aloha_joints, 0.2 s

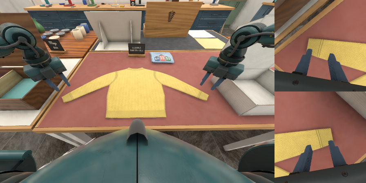R joints -31 130 20 109 -61 65 -110, 418 -336 74, 0 0 -100, -64 -76 0, 38. L joints 105 72 -98 110 -84 94 -101, 411 353 75, 1 0 -100, 66 -75 0, 38. Torso joints 256. Base. Head 0 49. Camera 107 0 381, 66 0 -75, 0 -100 0
[1.828, 1.262, -1.703, 1.913, -1.465, 1.646, -1.769, 0.34, -0.534, 2.274, 0.352, 1.900, -1.057, 1.141, -1.914, 0.34, 0.256, 0.000, 0.000, 0.000, 0.000, 0.851]

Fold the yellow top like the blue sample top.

[1.815, 1.276, -1.708, 1.937, -1.475, 1.632, -1.759, 0.34, -0.533, 2.252, 0.336, 1.915, -1.074, 1.126, -1.916, 0.34, 0.256, 0.000, 0.000, 0.000, 0.000, 0.851]
